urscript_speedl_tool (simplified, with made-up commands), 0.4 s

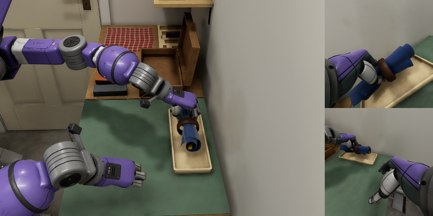R -103 646 484, -14 86 50, 99 14 4, 86, tips 15 -4 124, 21 97 125, 4 98 125, -13 98 122. L 99 698 728, 24 97 1, -97 24 6, 10, tips 17 -30 125, 20 -56 126, 4 -52 125, -13 -50 123. Base. Camera 1634, 1 66 75, 100 -2 0

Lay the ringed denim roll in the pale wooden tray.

right: speedl(in_tool([0.000, 0.000, 0.000, 0.00, 0.00, 0.00]), a=5)
right: rq_move(25)
right: set_thumb([0.000, 0.000, 0.000])
right: set_index([0.000, 0.000, 0.000])
right: set_middle([0.000, 0.000, 0.000])
right: set_ring([0.000, 0.000, 0.000])
left: speedl(in_tool([0.000, -0.001, 0.000, 0.02, -0.01, 0.00]), a=5)
left: rq_move(254)
left: set_thumb([0.000, 0.000, 0.000])
left: set_index([0.000, 0.000, 0.000])
left: set_middle([0.000, 0.000, 0.000])
left: set_ring([0.000, 0.000, 0.000])
set_base([0.000, 0.000, 0.000])
